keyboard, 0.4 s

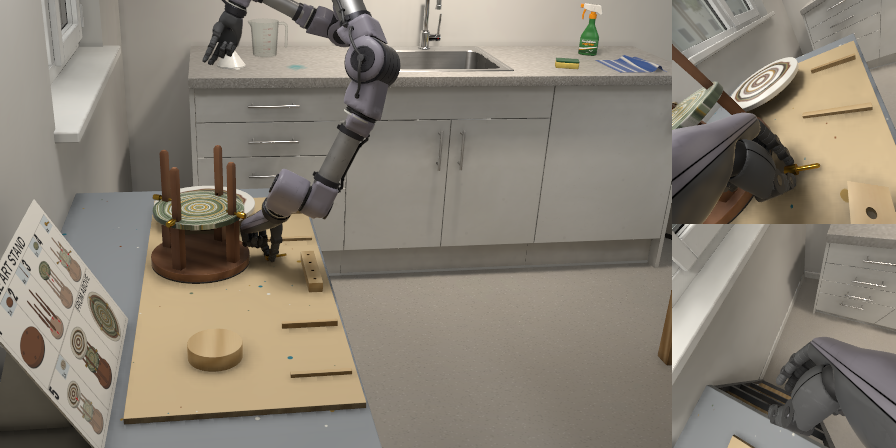R -351 485 2330, -36 65 -67, -20 65 74, 27, tips 16 26 124, 22 68 126, 5 67 125, -11 40 66, -27 38 59. L -132 801 1683, 7 100 5, 70 -1 -71, 1, tips 15 -36 124, 22 -60 127, 5 -44 74, -11 -40 66, -27 -37 59. Base. Camera 1629, 1 39 92, 100 -3 0

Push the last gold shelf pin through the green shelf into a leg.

L> d2 r3 w1 x1 thumb 2 -9 -4 index 0 10 -5 middle 0 0 -4 ring 0 0 -4 little 0 0 -2
